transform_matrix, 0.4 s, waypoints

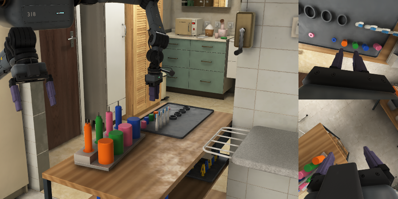R 507 -302 294, 44 -10 -89, -15 -99 3, 94. L 294 442 116, 0 0 -100, 31 -95 0, 32. Camera 1459 -793 619, -67 69 -29, 72 70 1
right matrix: 0.886 -0.154 0.438 0.507 -0.124 -0.988 -0.096 -0.302 0.447 0.031 -0.894 0.294; gripper: 0.094
left matrix: 0.952 0.305 -0.001 0.294 0.305 -0.952 -0.003 0.442 -0.002 0.003 -1.000 0.116; gripper: 0.032

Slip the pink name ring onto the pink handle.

right matrix: 0.886 -0.155 0.438 0.507 -0.125 -0.987 -0.097 -0.302 0.447 0.032 -0.894 0.294
left matrix: 0.961 0.277 0.002 0.255 0.277 -0.961 -0.003 0.586 0.001 0.003 -1.000 0.060
